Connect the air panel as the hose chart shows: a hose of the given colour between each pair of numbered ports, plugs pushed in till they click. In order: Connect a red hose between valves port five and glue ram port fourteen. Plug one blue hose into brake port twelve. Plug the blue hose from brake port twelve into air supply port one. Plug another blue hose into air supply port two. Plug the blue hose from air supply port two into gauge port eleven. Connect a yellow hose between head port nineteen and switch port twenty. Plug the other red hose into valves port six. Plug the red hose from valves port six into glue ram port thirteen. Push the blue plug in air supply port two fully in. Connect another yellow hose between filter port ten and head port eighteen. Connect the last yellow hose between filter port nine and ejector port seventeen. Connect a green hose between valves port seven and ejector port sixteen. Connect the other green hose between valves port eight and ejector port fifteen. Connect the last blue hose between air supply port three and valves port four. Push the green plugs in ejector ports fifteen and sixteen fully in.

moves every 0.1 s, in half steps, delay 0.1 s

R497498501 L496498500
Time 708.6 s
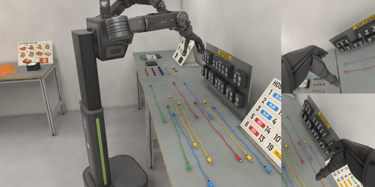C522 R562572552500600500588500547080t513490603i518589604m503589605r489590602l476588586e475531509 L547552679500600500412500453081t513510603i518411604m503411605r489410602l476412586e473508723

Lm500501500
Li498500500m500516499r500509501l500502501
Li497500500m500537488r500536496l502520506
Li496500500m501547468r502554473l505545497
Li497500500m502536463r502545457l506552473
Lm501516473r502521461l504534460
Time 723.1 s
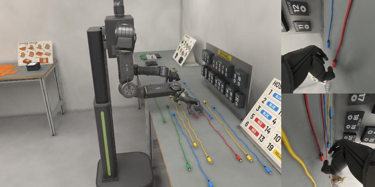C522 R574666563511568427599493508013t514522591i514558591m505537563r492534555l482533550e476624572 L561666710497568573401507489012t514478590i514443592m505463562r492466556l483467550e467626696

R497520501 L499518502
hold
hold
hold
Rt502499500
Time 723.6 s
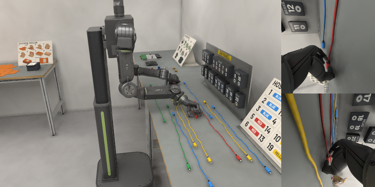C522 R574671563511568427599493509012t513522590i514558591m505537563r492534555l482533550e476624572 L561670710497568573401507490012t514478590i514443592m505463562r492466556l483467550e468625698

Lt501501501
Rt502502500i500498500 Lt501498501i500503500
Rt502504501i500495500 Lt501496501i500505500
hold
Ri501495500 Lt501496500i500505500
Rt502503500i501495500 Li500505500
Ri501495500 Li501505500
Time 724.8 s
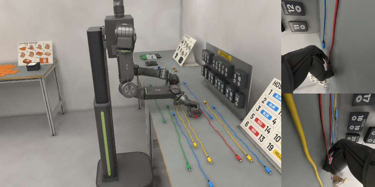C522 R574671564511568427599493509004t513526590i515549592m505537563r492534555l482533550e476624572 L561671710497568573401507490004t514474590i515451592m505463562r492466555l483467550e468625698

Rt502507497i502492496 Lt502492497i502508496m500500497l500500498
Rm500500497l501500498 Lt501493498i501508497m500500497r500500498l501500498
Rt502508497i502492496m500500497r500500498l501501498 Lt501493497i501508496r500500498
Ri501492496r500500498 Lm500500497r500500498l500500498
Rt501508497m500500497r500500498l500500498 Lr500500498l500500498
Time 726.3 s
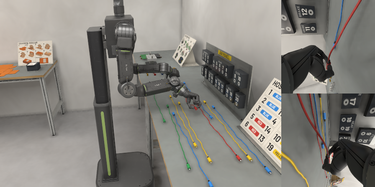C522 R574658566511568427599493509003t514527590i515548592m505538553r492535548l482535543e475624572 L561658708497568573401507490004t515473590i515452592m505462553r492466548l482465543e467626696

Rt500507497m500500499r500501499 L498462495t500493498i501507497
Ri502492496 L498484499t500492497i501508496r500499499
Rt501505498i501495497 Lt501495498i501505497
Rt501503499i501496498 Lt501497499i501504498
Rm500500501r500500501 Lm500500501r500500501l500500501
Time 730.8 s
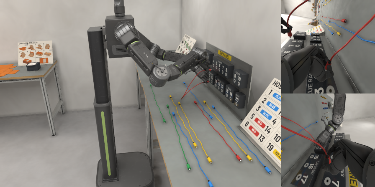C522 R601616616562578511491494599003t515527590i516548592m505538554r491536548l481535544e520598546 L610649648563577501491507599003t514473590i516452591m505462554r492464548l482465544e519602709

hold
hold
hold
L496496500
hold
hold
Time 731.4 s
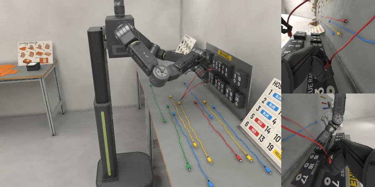C522 R601616616562578511491494599003t515527590i516548592m505538554r491536548l481535544e520598546 L610649648563577501491507599004t514474590i516452591m505462554r492464548l482465544e519602709

hold
L507500505499500508500
L515498506499500513500
L517498505499500513500
L514498503499500508500
L510496502
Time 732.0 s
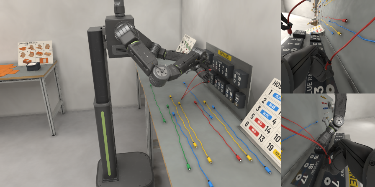C522 R601616616562578511491494599003t515527590i516548592m505538554r491536548l481535544e520598546 L611649649560580501490507599004t514474590i516452591m505462554r492464548l482465544e522600708

L506496502
L503496503
L501498503
hold
hold
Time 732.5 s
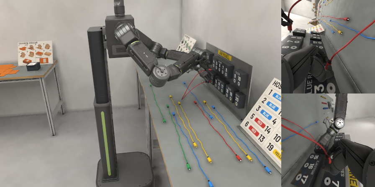C522 R601616616562578511491494599003t515527590i516548592m505538554r491536548l481535544e520598546 L613649649558581500490507599004t514474590i516452591m505462554r492464548l482465544e523599706

hold
hold
Lt500494497i500506497m500500501
Lt501491496i501509495
Lt501490496m500500499
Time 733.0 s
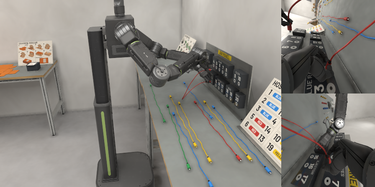C522 R601616616562578511491494599003t515527590i516548592m505538554r491536548l481535544e520598546 L613649649558581500490507599004t514473590i515452592m505462554r492464548l482465544e523599706

Lr500500499l500500499
hold
Lt501489494i502511493
L497496501t502486493i503513492
L499494502t501488494m500500499r499499499
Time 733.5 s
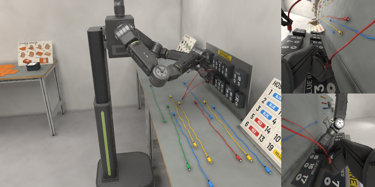C522 R601616616562578511491494599003t515527590i516548592m505538554r491536548l481535544e520598546 L614649649558581500490507599003t514473590i518452592m505462553r492464547l482465543e523599706

L500494500t501490496i499510494
L505494504t502488494i502512492
L507496505t503486493i503514491
L509496506t503484491i503516489
L510498506t503482489i504518487
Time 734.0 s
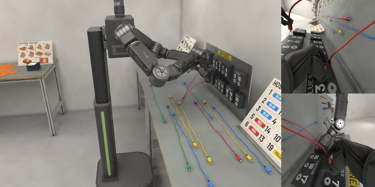C522 R601616615562578511491494599003t515527590i516548592m505538554r491536548l481535544e520598546 L614648649558581500490507599003t514473590i515452592m505462552r491464547l482465543e524598706

L510498508t503480488i505519486
L511498509i504519485
Rt499504498m500500501 L511498509
L514498508
L514498508
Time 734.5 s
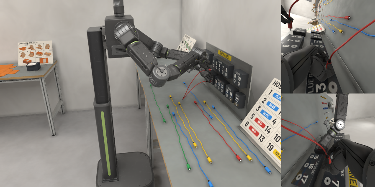C522 R601616615562578511491493599003t514527590i516548592m505538554r491536548l481535544e520598546 L615648649558582500491507599003t516472589i516452592m505462552r491464547l482465543e525597704

hold
hold
L504498506
L497500503
L495500502
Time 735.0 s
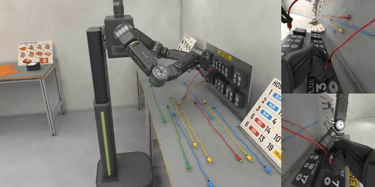C522 R601616615562578511491493599003t513527590i516548592m505538555r491536548l481535544e520598546 L616648649559581500491507599002t517472589i516452592m505462552r491464547l482465542e525597704

hold
hold
hold
hold
Lt501483490i504518486
Lt500487493i503515490
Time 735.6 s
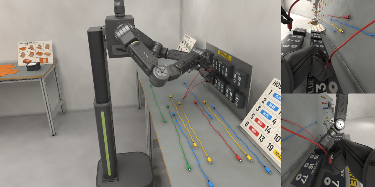C522 R601616616562578511491494599003t513527590i516548592m505538555r491536548l481535544e520598546 L615648649558581500490507599002t516472590i516452592m505462552r491464547l482465543e524598705

L498500506t500486492i503516488
L500502506t501484491i504518487
L501504507t502482489i505519485
L506502507t502481488i505520484
L508502507
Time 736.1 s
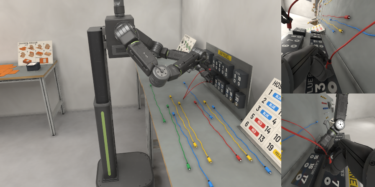C522 R601616615562578511491494599003t513527590i516548592m505538555r491536548l481535544e520598546 L615648649558581500490507599003t516472590i515451593m505462552r491464547l482465543e524598704

L511500509i505520484
L513500510
L515500511
L518500509
L520500510
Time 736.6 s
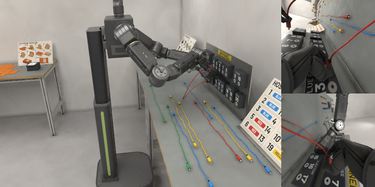C522 R601616615562577511491493599003t513527590i516548592m505538555r491536548l481535544e520598546 L616648649559581500491507599003t516472589i515451592m505462552r491464547l482465542e525597703

hold
hold
L510502508
L502502505
L500502506
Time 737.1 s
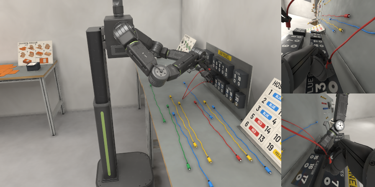C522 R601616615562577511491493599003t513527590i516548592m505538555r491536548l481535544e520598546 L616648649560580500491507599002t517472590i515451592m505462552r491464547l483465542e525597702

hold
Rt501503499i500496498
hold
hold
hold
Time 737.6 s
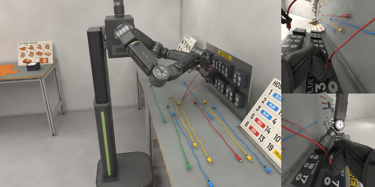C522 R601616615562578511491493599003t514527590i515548592m505538555r491536548l481535544e520598546 L616648649560580500491507599003t516472590i515451593m505462552r491464547l482465542e525598704

hold
L503502508
L505502509
L507502509
L511502511
L513502512
L514502512
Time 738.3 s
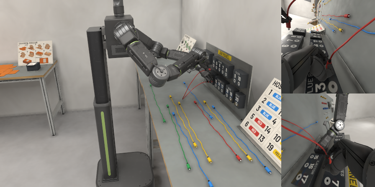C522 R601616615562578511491493599003t514527590i515548592m505538555r491536548l481535544e520598546 L616648649560580500491507599003t516472590i515451593m505462552r491464547l482465542e525597703

L519502512
L521502513
L523502514
hold
L521504513
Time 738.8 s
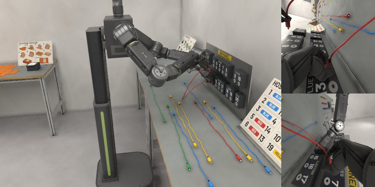C522 R600616615562577511491493599003t514527590i515548592m505538555r491536548l481535544e520598546 L616648649560580500492507599002t517472590i515451593m505462552r491464547l483465541e525597702

L513504510
L505504509
hold
L505504509
hold
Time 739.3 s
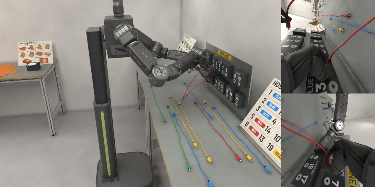C522 R601616615562578511491493599003t514527590i515548592m505538555r491536548l481535544e520598547 L616648649560580500491507599002t517472590i515451593m505462552r491464547l483465541e525597703

hold
hold
Lt501485492i504516489
Lt500495498i501506497l500500501
Lt500501500i500499500l500500501
Lt500502500l499500500
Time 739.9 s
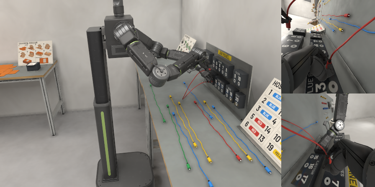C522 R601616615562578511491493599003t514527590i515548592m505538555r491536548l481535544e520598546 L616648649560580500491507599003t516472590i515451593m505462552r491464547l483465541e525597703

Lt500502500i500498500l499500500
Lt500503500i500498500l499500500
L506502507t500505500i499493499m500500502r500501501l500500501
Lt499505501i499492499m500501505l500501503
Li499494499m500501507r500502505l500502506
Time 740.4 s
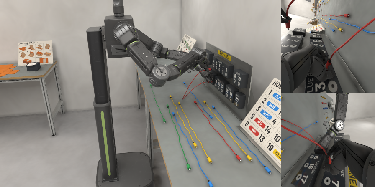C522 R601616615562578511491493599003t514527590i515548592m505538555r491536548l481535544e520598546 L616648650560580500491506599008t516476590i515448593m505462553r491464547l482465541e525597703

Lt498501501i500498500m500501506r500501504l500502507
L507500505m500500505r500500505l499501510
L501494503i500501500r500501504
L495484502r500501504l498499507
R500500504 L478466502m500500501r500500501l498498506
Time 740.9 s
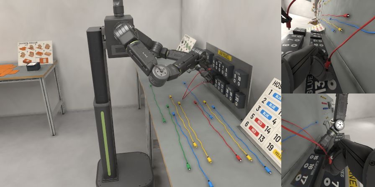C522 R601616616562578511491494599003t514527590i515548592m505538555r491536548l481535544e520598546 L616648651560580500491507599013t514479591i514442592m505463562r492466554l483469550e524598704

R499498508 L458450509r500500501l498498505
R498498521 L430438519l498499504
R496496531 L408432529l500499501
R499496540 L397432536499496502500l501500498
R504498543 L398440538500492500500l501501496
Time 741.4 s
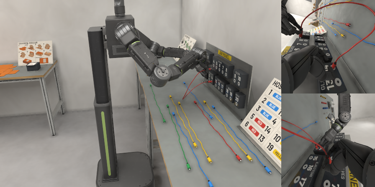C522 R602616619562578511491493599003t514527590i515548592m505538555r491536548l481535544e521599548 L606638653559581501490507599013t514479591i514443592m505464562r492466556l481467555e519599716

R510502543 L408460536500482500500
R516504545 L419478534501472498500l501501497
R520504545 L427490531502462496500
R523506544 L431496530502458494500
R526506541 L434498529501454492500
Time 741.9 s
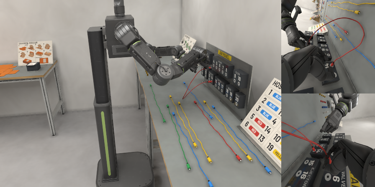C522 R605617628562578511491494599003t514527590i515548592m505538555r491536548l481535544e525600554 L589632660559580510475506597013t514479591i514443592m505464562r492466556l482468551e506603728

R531506536t500504499i501494497m500500499 L438500531501456492500
R528506527t500505499r500500499 L449500525500462494500
R523504518t500506498i501493496l501500499 L463500517502472496500
R515502511t501507497i502493496m500500499 L477500510502482496500
R509500504t500505498i501495497l500500499 L484500507501488498500
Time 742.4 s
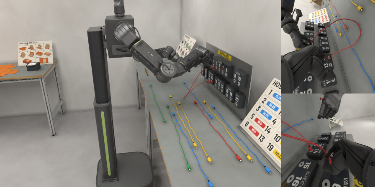C522 R610619634562578511491494599003t513527590i515548592m505538554r491536547l482535543e529599562 L579632666557578525451507587013t514479591i514443592m505464562r492466556l483468551e493611728

Rt501503499i501496498
R500498500m500500501r500500501l500500501
hold
Rt500503499
hold
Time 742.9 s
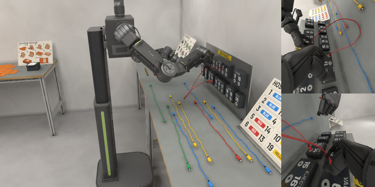C522 R611619634562578511491494599003t514527590i516548592m505538554r491536548l481535544e530599563 L578632666557578528448507585013t514479591i514443592m505464562r492466556l483468551e491613727

hold
hold
R504500500500500506500
R512502498499500513500
R515502500499500513500
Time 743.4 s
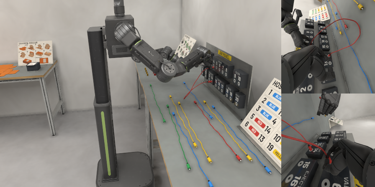C522 R612619634561579511491494599003t513527590i516548592m505538554r491536548l481535544e530599563 L578632666557578528448507585013t514479591i514443592m505464562r492466556l483468551e491613727

R513502499
R511500500
R506498500
hold
R502496501
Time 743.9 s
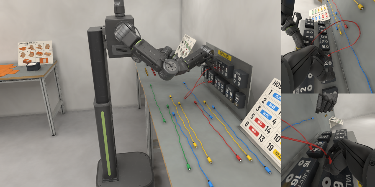C522 R614619634557581510491494599003t513527590i516548592m505538554r491536548l481535544e533597566 L578632666557578528448507585013t514479591i514443592m505464562r492466556l483468551e491613727

Rt501504499
Rt501505498i501495497
Rt501506498i501494497m500500499r500500499
Rt501507498l500500499
Rt501509496i501491495
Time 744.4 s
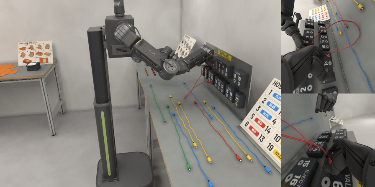C522 R615619634557581510491494599003t514527590i516548591m505538554r491536548l481535544e533596566 L578632666557578528448507585013t514479591i514443592m505464562r492466556l483468551e491613727

Rt502516492i503485490l501500500
Rt503520488i504481486
hold
Rt503521488
Ri505480485l500500499
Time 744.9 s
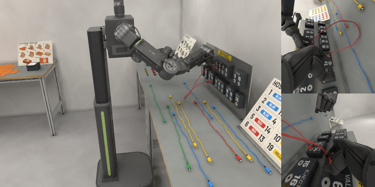C522 R615619634557581510491494599003t514527590i515548592m505538553r491536547l482535543e533596566 L578632666557578528448507585013t514479591i514443592m505464562r492466556l483468551e491613727

hold
R500498500
R502496501
R504496500
R507498499
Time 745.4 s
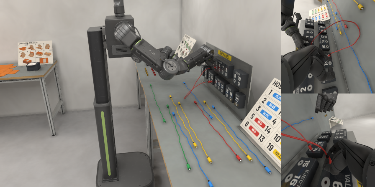C522 R615619634557581510491494599002t514528590i515548592m505538553r491536547l482535543e534596566 L578632666557578528448507585013t514479591i514443592m505464562r492466556l483468551e491613727

R509498499
R512498498
R512498498
R514498497
R514500497
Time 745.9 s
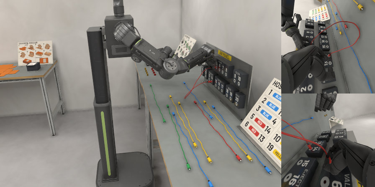C522 R615619634557581511491494599002t514528590i515548592m505538553r491536547l482535543e534596567 L577632666557578528448507585013t514479591i514443592m505464562r492466556l483468551e491613727

R517500496
R516498498
R514498497
hold
hold
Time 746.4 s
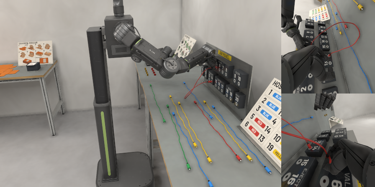C522 R617619634557582511491494599002t515528590i515548592m505538553r491536547l482535542e535595568 L577632667557578528448507585013t514479591i514443592m505464562r492466556l483468551e491613727

R505498498
R496498498
hold
hold
R496498498
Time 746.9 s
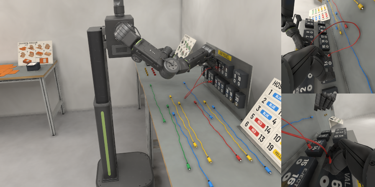C522 R617619634557581510491494599002t515528590i515548592m505538553r491536547l482535542e535595567 L578632666556578528448507585013t514479591i514443592m505464562r492466556l483468551e491613727

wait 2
Rt502517491i504483489m500500499r500501499
Rt502512494i503487492m500501498l500501500
Rt501509496i502490494
R497498497
Rm500500501
hold
Rt502512494i503487492
Rt502514493i503486490
Rt502516492i504484489
Rt502518490i504482487
Rt503519488i505480485
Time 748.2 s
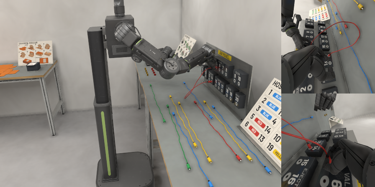C522 R616619634557581510491494599002t515528590i515548592m505538553r491537547l481536542e534596567 L578632667556578528448507585013t514479591i514443592m505464562r492466556l483468551e491613727

Rt501510495i502489494
Rt501500500i500499500
Rt500499500i500501500
Rt500498500i500502500
Rt500498500i500502500
Rt500497500i500502500
Rt500493501i499508499m500499504r500499503l500500502
Rt500496500i499509498m500500505l500499503
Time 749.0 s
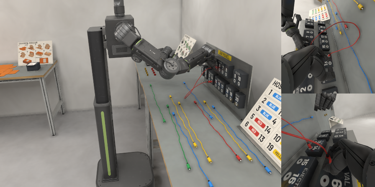C522 R616619634557581510491494599006t514526590i515551593m505538553r491537547l481536542e534596567 L578632666556578528448507585013t514479591i514443592m505464562r492466556l483468551e491613727

Ri499505499m500500505r500498506l500498504
Rm500500505r500500504l501498505
R494494500i500498500m500499504
R488486497m500499503r500500502l500500502
R475476492i500499500m500499502l500500502
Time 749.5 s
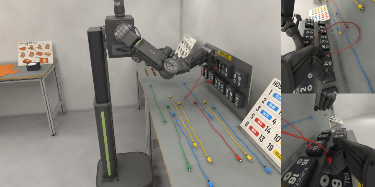C522 R616619634557581510491494599013t514522590i514558592m505537560r492535553l482533548e534596567 L578632666557578528448507585013t514479591i514443592m505464562r492466556l483468551e491613727

R453464483500504500500
R429460469500508500500r500500501
R403464452499514497500r500499501e443522427 L496498500
R388478437499520497500 L490500504503496499500
R382498428499526497500 L478502512503488499500
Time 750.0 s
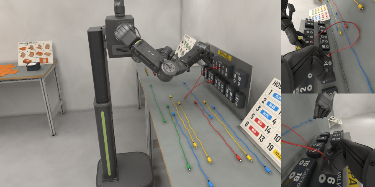C522 R607613630558581508495494600012t514522590i514557592m505536562r492535554l482533550e529597558 L578632666556578528448507585013t514479591i514443592m505464562r492466556l483468551e491613727

R383520422497532497500r500500501 L465504522503478499500
R385538421497536497500 L452508532503470497500
R388550420495540496500 L445508538505464498500
R390554420495542496500e367520444 L442510541505462498500
R403556421495544496500e370520460 L446512543505462498500
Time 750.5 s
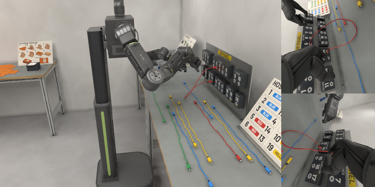C522 R587615616560580496513495599012t514522590i514557592m505536562r492534556l482533550e508602541 L572633670554577535439507579013t514479591i514443592m505464562r492466556l483468551e484616726

R425556424495546496500 L457516543505462498500
R455556425495548496500 L473522545505460498500
R484556429493550495500 L488526545505460498500
R505556431493552495500 L499530545505462498500
R515556431493554495500 L504530547505462498500
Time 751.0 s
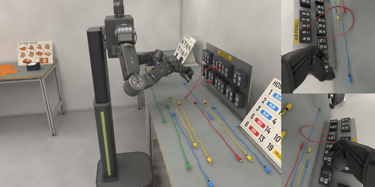C522 R572627598558577474545496589012t514522590i514557592m505536562r492534556l482533550e486606536 L563637680542575551419506559013t514479591i514443592m505464562r492466556l483468551e474619722

R520556430494554493500 L506530548506462496500e481518456
R520554430492554493500 L506530548506462496500e479522442
R521554433492552493500 L507532546505462498500e480522438
R521554433492554493500 L507532546505462498500e490516446
R523554434494554493500 L507534546505462498500
